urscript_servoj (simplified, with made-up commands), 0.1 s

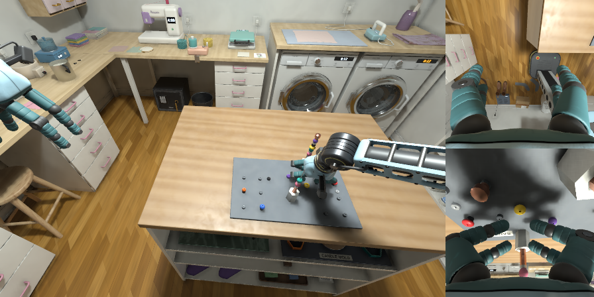R joints 98 51 -120 103 -113 55 157, 543 -242 34, 37 -3 -93, 9 100 0, 26, tips 19 -21 109, 19 21 109, -19 21 109, -19 -20 109. L joints 3 115 18 108 121 -100 114, 375 380 323, 0 0 -100, 0 -100 0, 112, tips 19 66 131, 19 -66 131, -19 -66 131, -19 66 131. Torso joints 723. Base. Camera 134 8 564, 69 6 -72, 9 -100 0
right: servoj([1.7094, 0.8866, -2.0914, 1.7987, -1.9661, 0.9640, 2.7440])
right: rq_move(196)
right: set_thumb([0.019, -0.021, 0.109])
right: set_index([0.019, 0.021, 0.109])
right: set_middle([-0.019, 0.021, 0.109])
right: set_ring([-0.019, -0.020, 0.109])
left: servoj([0.0457, 2.0151, 0.3103, 1.8849, 2.1115, -1.7412, 1.9930])
left: rq_move(0)
left: set_thumb([0.019, 0.066, 0.131])
left: set_index([0.019, -0.066, 0.131])
left: set_middle([-0.019, -0.066, 0.131])
left: set_ring([-0.019, 0.066, 0.131])
set_torso([0.723])
set_base([0.000, 0.000, 0.0000])

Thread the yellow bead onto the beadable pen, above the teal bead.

right: servoj([1.7027, 0.8845, -2.0921, 1.7957, -1.9732, 0.9582, 2.7466])
right: rq_move(195)
right: set_ring([-0.019, -0.021, 0.109])
set_base([0.000, 0.000, 0.0001])
